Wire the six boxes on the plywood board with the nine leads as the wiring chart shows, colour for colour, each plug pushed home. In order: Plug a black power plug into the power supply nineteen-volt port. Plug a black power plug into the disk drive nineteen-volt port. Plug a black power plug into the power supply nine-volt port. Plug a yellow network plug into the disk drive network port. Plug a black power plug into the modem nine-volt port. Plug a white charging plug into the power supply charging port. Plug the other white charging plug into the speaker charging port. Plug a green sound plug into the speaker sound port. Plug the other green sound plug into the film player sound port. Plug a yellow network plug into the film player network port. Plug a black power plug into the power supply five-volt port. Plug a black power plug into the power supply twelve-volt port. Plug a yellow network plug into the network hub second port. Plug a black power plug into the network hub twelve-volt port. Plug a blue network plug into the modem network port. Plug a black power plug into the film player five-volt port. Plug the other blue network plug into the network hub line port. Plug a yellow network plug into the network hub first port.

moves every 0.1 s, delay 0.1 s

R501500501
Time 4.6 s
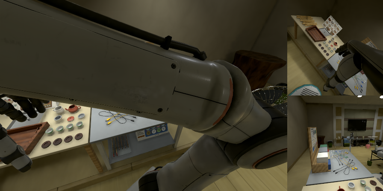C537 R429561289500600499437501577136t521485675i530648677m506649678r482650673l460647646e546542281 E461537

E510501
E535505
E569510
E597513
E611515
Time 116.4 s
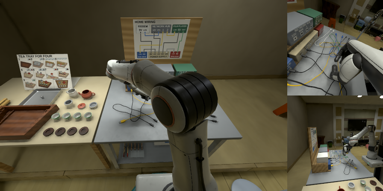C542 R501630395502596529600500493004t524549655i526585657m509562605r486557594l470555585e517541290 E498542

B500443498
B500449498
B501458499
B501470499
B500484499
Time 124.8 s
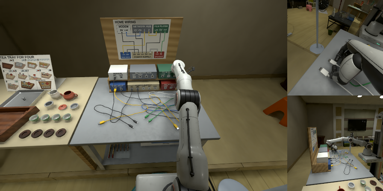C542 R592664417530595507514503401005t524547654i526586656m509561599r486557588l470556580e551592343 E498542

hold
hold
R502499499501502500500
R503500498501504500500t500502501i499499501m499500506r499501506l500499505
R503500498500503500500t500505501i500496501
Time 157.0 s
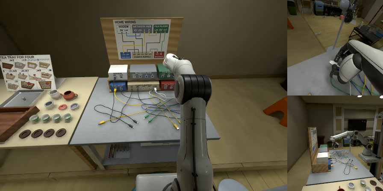C542 R580643416520595524569504427002t525550655i526583657m509564589r486561580l469559572e540558321 E498542

R473499486499482500500
R472498486499482500500
R473498486499483500500
R473499488499483499500
R472502492499482499500
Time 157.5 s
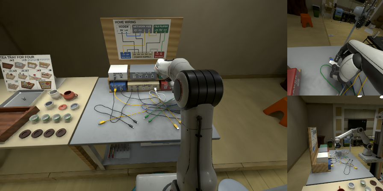C542 R566643410513595528587502451002t525550655i526583657m509564589r486561580l469559572e536548309 E498542

R471504496500482500500
R473507502500483500500
R476509508500483500500
R482512516499482500500
R488513521500482500500
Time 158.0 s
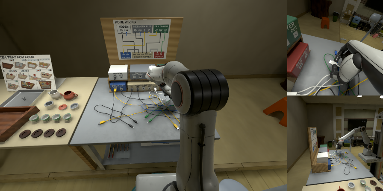C542 R550648413504595530599500487002t525550655i526583657m509564589r486561580l469559572e532544302 E498542

R493513523500482500500
R497513523501483500500
R499511521501488500500
R501508516501495501500
R501503509
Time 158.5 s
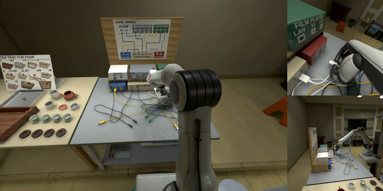C542 R547655424497595530599500511002t524550655i526583657m509564589r486561580l469559572e532547307 E498542

R501499502501500500500
hold
R501500499501500500500
hold
hold
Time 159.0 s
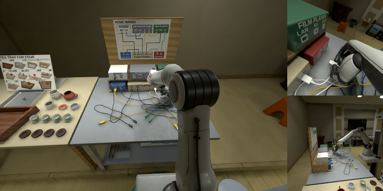C542 R548655425496595531599500511002t524550655i526583657m509564589r486561580l469559572e532547307 E498542

hold
hold
R501498500
hold
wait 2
R500499506499500503500
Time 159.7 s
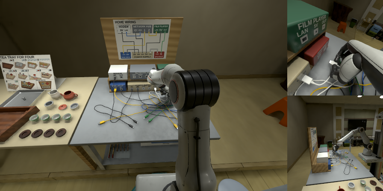C542 R548655425497595531599500511002t524550655i526583657m509564589r486561580l469559572e532547307 E498542

R501498514498500507500
R502497519498500509500
R501497518498500509500
R500497515499500507500
R500497512499500505500
